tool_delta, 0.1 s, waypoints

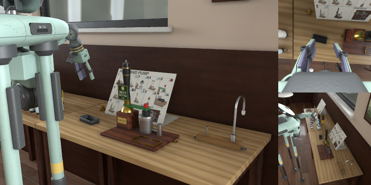R -281 249 1480, 21 93 30, 83 -1 -56, 56. Base. Camera 522, 0 23 97, 100 2 0

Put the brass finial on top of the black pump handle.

R540463547509490477500 B500500500
